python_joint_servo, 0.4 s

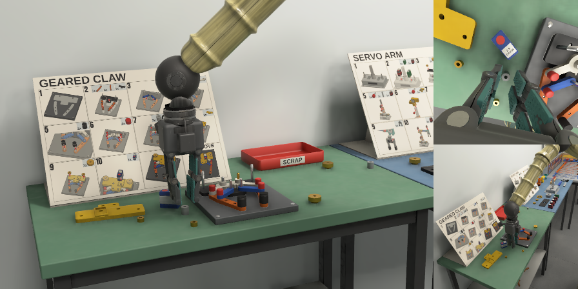R joints 119 -1 28 79 -33 -48 71, 846 32 808, 0 0 -100, -53 -85 0, 23. Torso joints 568. Base. Camera 55 869 1188, 62 -74 -24, -77 -63 -4
arm.servo_j([2.070, -0.023, 0.497, 1.371, -0.579, -0.843, 1.246])
arm.gripper.move(0.023)
torso.move(0.568)
base.move(0.000, 0.000, 0.000)

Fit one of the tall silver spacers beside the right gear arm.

arm.servo_j([2.042, -0.033, 0.483, 1.362, -0.581, -0.818, 1.245])
